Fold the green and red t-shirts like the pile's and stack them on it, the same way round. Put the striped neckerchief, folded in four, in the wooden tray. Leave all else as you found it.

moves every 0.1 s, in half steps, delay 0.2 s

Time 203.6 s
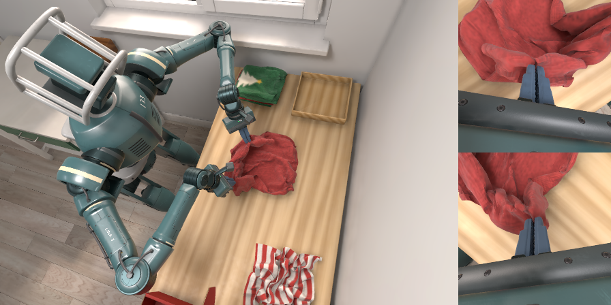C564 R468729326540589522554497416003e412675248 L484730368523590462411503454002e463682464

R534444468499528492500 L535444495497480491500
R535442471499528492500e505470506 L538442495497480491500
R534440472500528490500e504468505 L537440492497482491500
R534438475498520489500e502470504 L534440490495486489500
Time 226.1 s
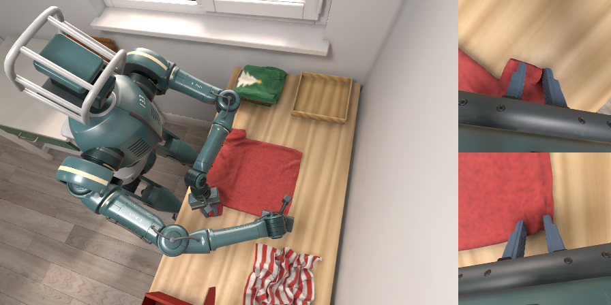C564 R508759299510594533595500470028e430691271 L442758302507593463402499480027e469697392

hold
hold
hold
R498510499499500502497 L504508501501500498497
hold
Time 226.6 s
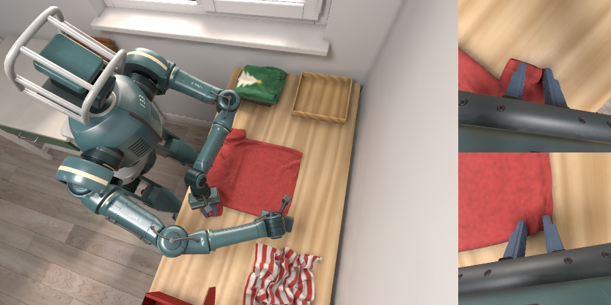C564 R508759299511594533595499469026e430691270 L442758302507592463402499480027e469697392

R498508499
hold
R498510499500498500497 L503508502503498500497
R498510499500498500508
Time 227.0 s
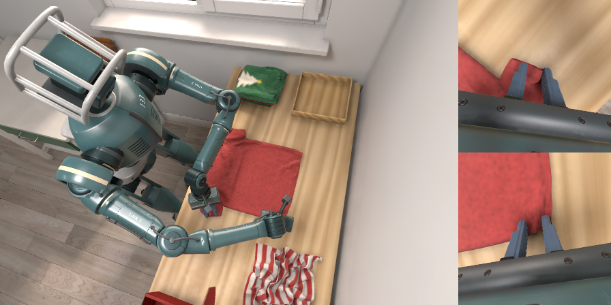C564 R508759299511594532595499469023e430691270 L442758302507592462402499480024e469697392

R498510499500500503500
L504508501501500498500
R498508499499500502497 L504508501501500498497
hold
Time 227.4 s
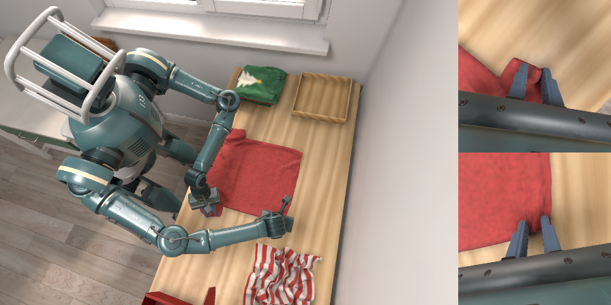C564 R508759299511594533595500469021e430691270 L442758302507593463402499479021e469697392

R498510499
hold
R498510499500500500497 L505506503501500498497
hold
L504508501
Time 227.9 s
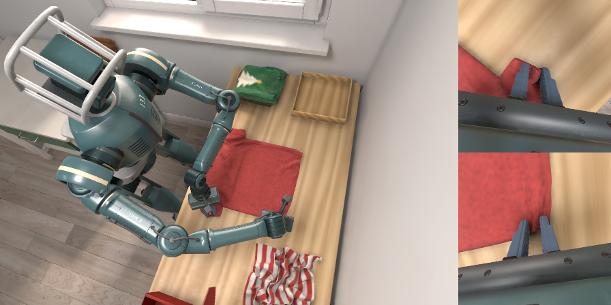C564 R508759299511594532595499470018e430691271 L442758302507592463402499479019e469697392

hold
R498510499500500503492 L503508502503500500492
R498510499500500503492 L503508502503500500492
L504508501
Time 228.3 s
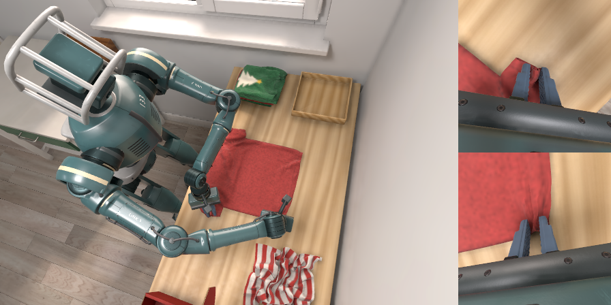C564 R508759299511594532595499470012e430691270 L442758303507592463402500480012e469697392

hold
R498510499499500502495
hold
hold
hold
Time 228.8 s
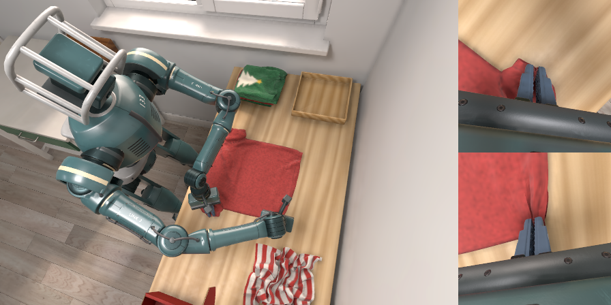C564 R508759299511594533595500470003e430691271 L442758302507593463402500480006e469697391

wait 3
L504506501
hold
L504508501500498500495
hold
hold
L502508501
hold
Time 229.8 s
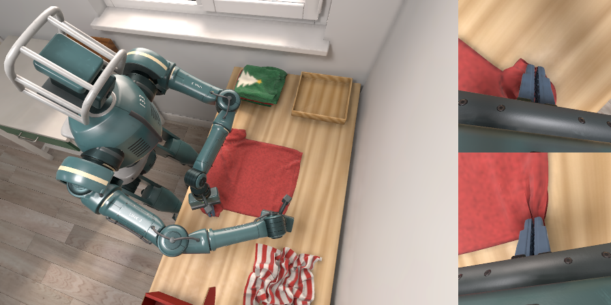C564 R508759299511594532595500470003e430691271 L442758302507592463402499479003e469697392

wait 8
R499506502497500500500 L504502505
R500504503496502499500 L504494508
R503498507493502500500 L505484513500500500500
R503492509493502500500 L506474516
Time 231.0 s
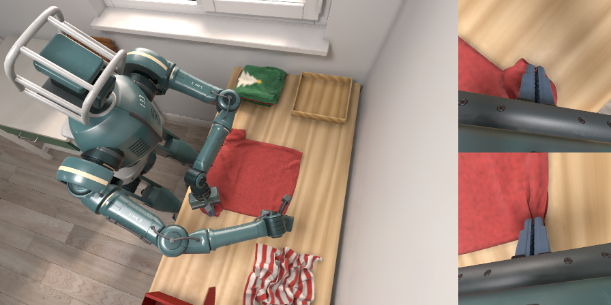C564 R508759300511594531595499470003e430691271 L443758303508593463402500479003e469697392

R504486512491500499500 L505468521499502502500
R505484513490500498500 L506466523498502503500
R505482513488502499500 L507466525
R505484513488502499500 L509470526497500500500
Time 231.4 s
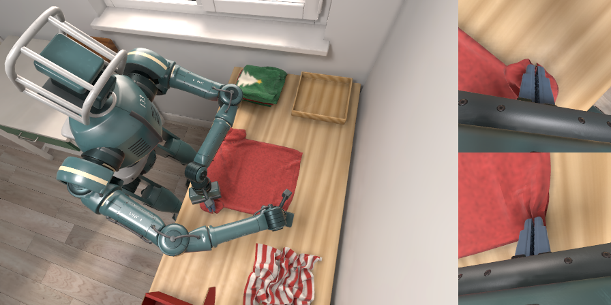C564 R509757302512596526595497469003e431689271 L444752307507592462402499480003e471695396

R506484512487502498500 L509470526497500500500
R504486512487502498500 L509470526497500500500
R504486512487502498500 L509470528496500502500
R505484511488500496500 L508468530
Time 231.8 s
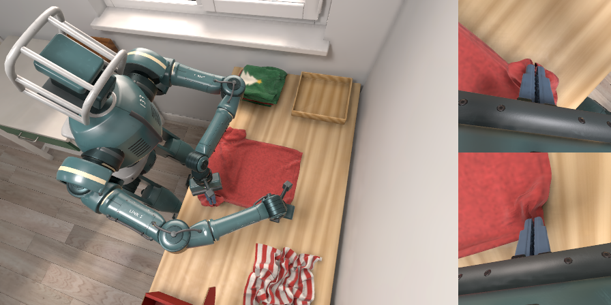C564 R510753304513598517595493468003e433685273 L446746312506591460402498480003e474692402

R505484513487500498500 L510468531498500503500
R505486511487502498500 L510470531497500500500
R504488512487502498500 L509474533496500502500
R504490512487500498500 L510478534
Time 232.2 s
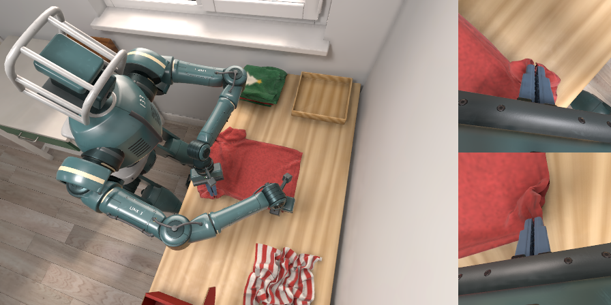C564 R511750307514599507594489469003e435682275 L448739319505591458402496480003e476688410

R505492513485500497500 L510486534496502502500
R506496512485502497500 L510496534
R504502512484502499500 L510506534496500502500
R504506512482502497500 L510512534496500502500
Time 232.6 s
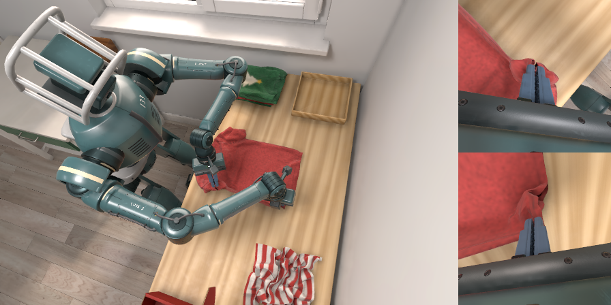C564 R512748310515599497594484469003e437679279 L451735326504589455402495481003e477686420

R504508512482502497500 L511518537496500502500
R505508511482502497500 L510522538496502502500
R505510511482500497500 L511524537496500502500
R504510512483500496500 L510526534496500502500
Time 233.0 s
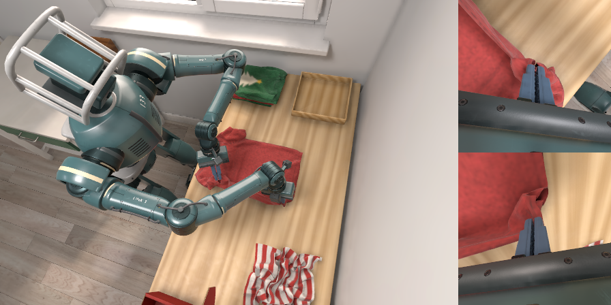C564 R512749312516597484593480470003e439679285 L453738334503588453402493481003e476688430

R504512512483502496500 L510526531496500502500
R504512512483502496500 L508528530496502502500e486504544
R504512512484500499500 L508528530496502502500
R504512512485500497500 L509528528496500502500
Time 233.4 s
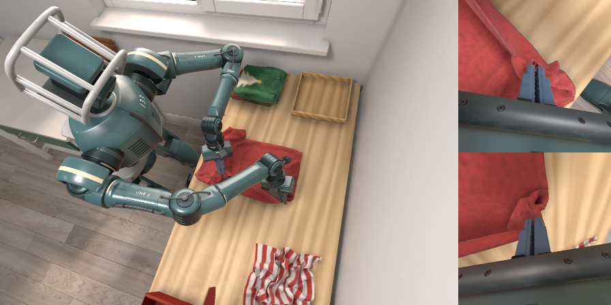C564 R513752315518594472593474472003e441679292 L455743341502587450402491481003e473691441

R504514515485500497500 L508532527496500502500
R504516515487502498500 L507534525496500502500
R504514512487502498500 L507530522496500502500
R503510509490500498500 L505526518
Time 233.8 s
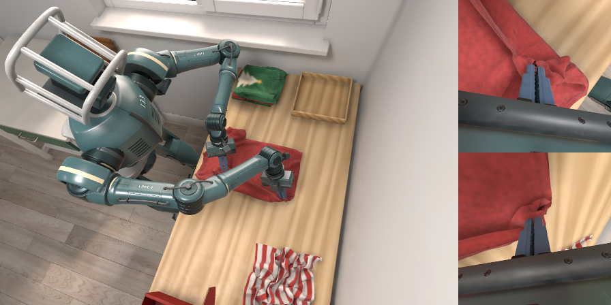C564 R514755318520590462592470475003e443681300 L457750347500585447402489482003e469692449

R503508507492500497500 L502520511
R501506506496500499500 L503514507499500502500
R500504503
L500502503
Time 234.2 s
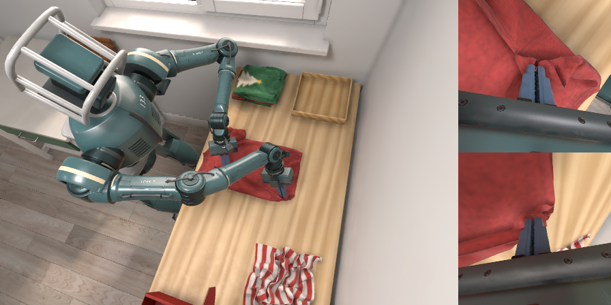C564 R515757319520587455591467477003e443684308 L458755350500584446402488483003e467695454

hold
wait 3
R500494493498500499500 L497492493
R496486485497500500500 L498482486498502499500
R494478477494500501500 L497472481
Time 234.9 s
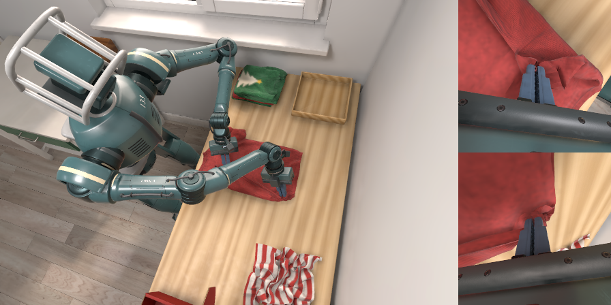C564 R515757320520587455592467477003e443685309 L459755350499584446402488483003e466695454

R493472471494502501500 L495468479497502500500
R495470472494502501500 L494464477
R494470474494502501500 L494464477496502499500e512486486
R494476481493500503500 L495468482494502501500e508486491
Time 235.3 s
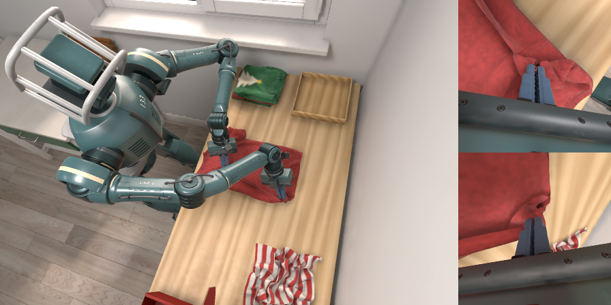C564 R514753316520586452592467478002e443681304 L458750347499583445402488484003e468694452

R497478483492502501500 L496474488494502501500e505490493
R498482489492502501500 L498478489496502499500
R499484492493500503500 L499482492496502499500
R498490496493500503500 L499488494
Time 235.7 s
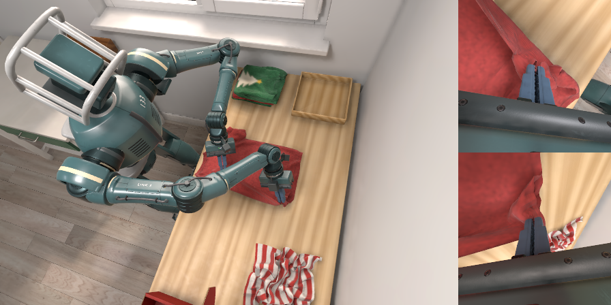C564 R512747311518584448592467478002e443678301 L457743343498581442402487485003e470691449

R498496499493502500500 L501494498494502501500
R502500504491500499500 L500500503493502500500
R503502509491500496500 L501504508493502500500
R506506519490498493500 L504508515492504501500
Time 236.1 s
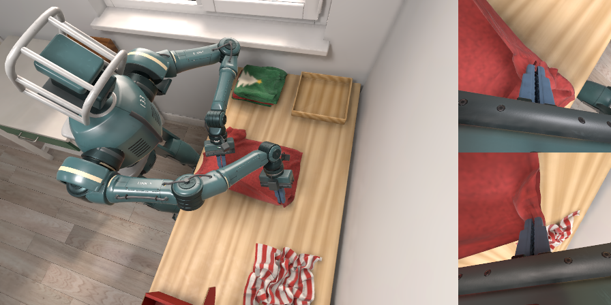C564 R512745310516581444592467479002e443677302 L457740342498580439402487487003e470691449

R507510525489498492500 L505512521492504501500
R508512530490498493500 L507516522492504501500
R508512530492500494500 L505516521493502500500
R507510522495500497500 L504514515494502501500
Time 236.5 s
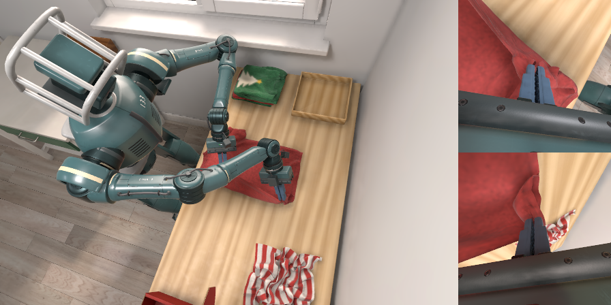C564 R513746313520576438591462483002e443679309 L458742344496576435401486490003e467691455

R504508515497498498500 L502510511
R503504507 L503506507
L500502503500500500500
hold
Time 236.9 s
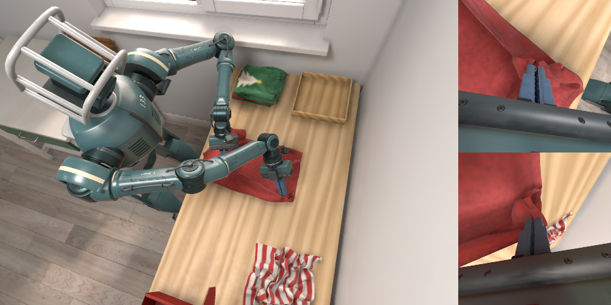C564 R515748318522573435590459485002e443683317 L459745348495573432401485492003e464692460

hold
hold
R502502501500500500510 L500502503500500500510
R502502504503500500515 L501504506500500500514
R503502507 L503506507
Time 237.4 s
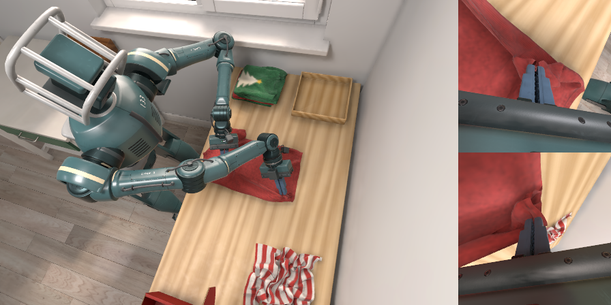C564 R515749318522572435590459485002e443683317 L459745348495573432401485492003e464692460

R503502507503500500509 L503506507500500500509
R501504506503500500500 L503506509
R501500506504500498500 L503504509
R501492506507500497500 L503498509503500500500
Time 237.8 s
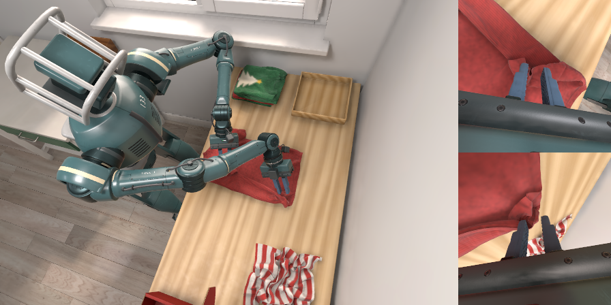C564 R515749319522574436590459484026e442684318 L459746349495573432401485492026e463692461

R499482504511498498505 L505490513506502499505
R495472507517498497500 L507482522509504497500
R492464509521500495503 L511476527511506495503
R486460510525500496500 L512474532513506495500
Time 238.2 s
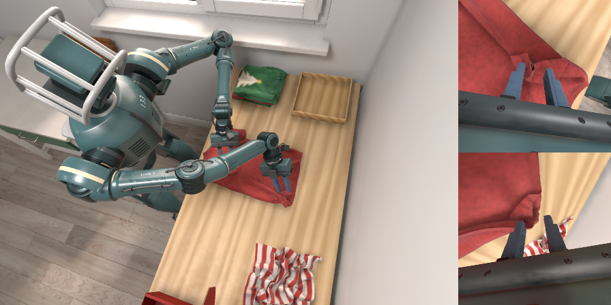C564 R515747321524576440589458483031e443681314 L460746352495574433401486492031e462691463

R480460508527498497500 L514476536513506495500
R474464509530500499500 L517478539515508493500e494468515
R469468510530502502500 L520480538513508492500e494468513
R463472511530502502500 L524482536513508492500
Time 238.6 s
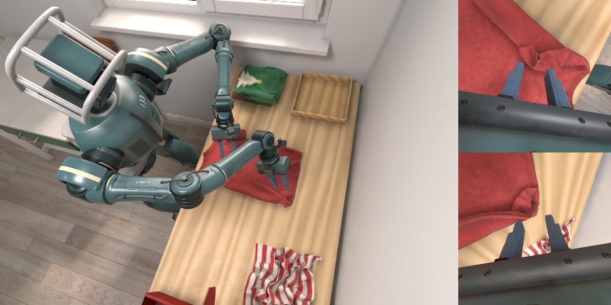C564 R512739323527585454588459476034e443672301 L463741359495580440401490495034e461685466

R457472509530502502500 L528482537513508492500
R450472512529502503500 L534482536513506492500
R445472513529502503500 L536482535513506492500
R438476513529502503500 L542484534515508493500
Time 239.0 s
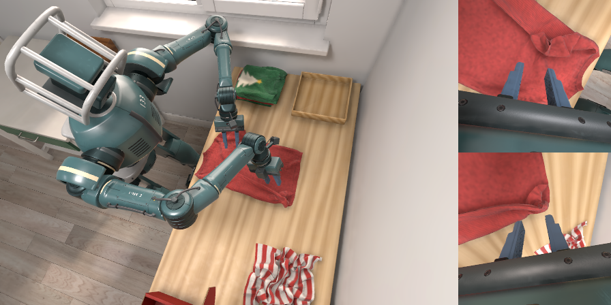C564 R504732325527593474588466467034e440667286 L468736367497586449400497501034e460679469

R433478512529502501500 L546486532515508493500
R426480515530502502500 L549486531513508492500
R419482514529500503500 L552488534513506492500
R414486515529500503500 L558490533513506492500
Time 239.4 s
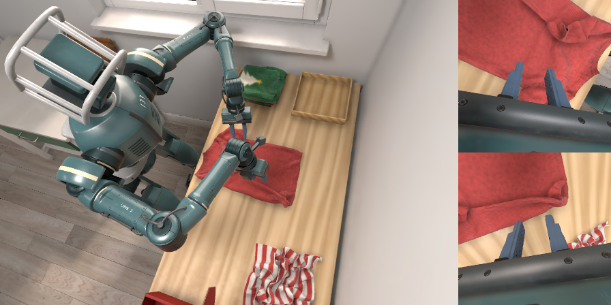C564 R491727328526597494588474459034e433665271 L476733374499591457400502506034e459676470

R411488516529502503500 L557492530513506492500
R416492512527502504500e453506448 L554492528510506492500
R424496511522500503500e458508456 L547494523509506494500
R444498510516500501500 L535498517508504496500
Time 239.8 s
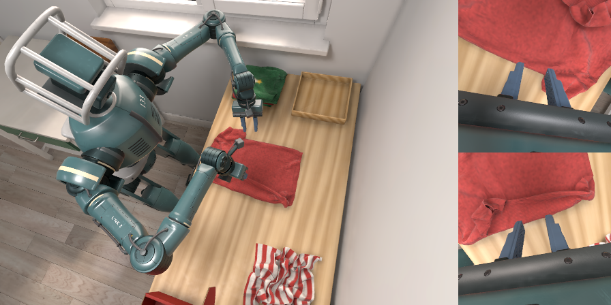C564 R473723332525596515587485454034e423667258 L488730381503594466401507512034e459675470

R462500505512500501500 L523500509505502496500
R482502502 L511502505
R494500501 L505498503501500498500
L502498501
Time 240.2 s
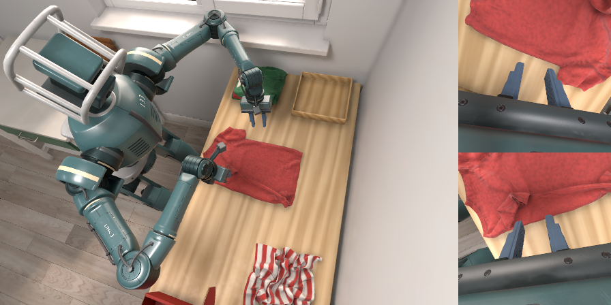C564 R460722333524593527587492452034e416669251 L496730384505595471402510515034e461673469

R500500500
hold
hold
R499502502499500502500 L507500486500502500500
R498506503496500502500 L513502470498502499497
